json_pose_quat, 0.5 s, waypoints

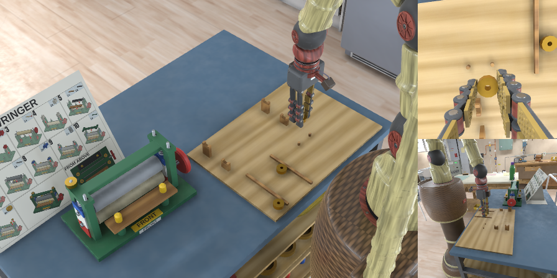R 458 -207 977, 0 -1 -100, 7 100 -1, 27. Base. Camera -245 782 2110, 52 -47 -71, -70 -71 -4
{"arm": {"position": [0.458, -0.207, 0.977], "rotation": [0.001, 0.034, 0.999, -0.005], "gripper": 0.027}, "base": [0.000, 0.000, 0.000]}

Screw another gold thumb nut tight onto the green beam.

{"arm": {"position": [0.491, -0.073, 1.008], "rotation": [-0.002, -0.357, 0.934, 0.000], "gripper": 0.019}}
